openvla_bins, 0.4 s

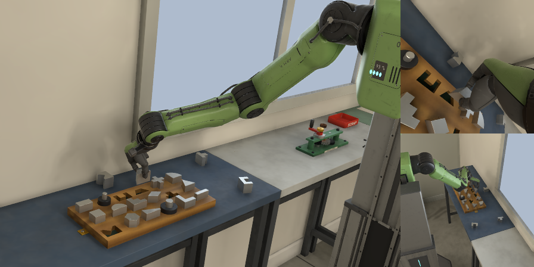R -178 117 1537, 16 82 55, -68 -31 66, 9, tips 17 30 124, 16 64 125, 7 45 63, -10 43 56. Camera 786, 12 -92 -37

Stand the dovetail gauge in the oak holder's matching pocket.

126 149 137 122 127 126 0 128 128 128 128 128 128 128 128 128 128 128 128
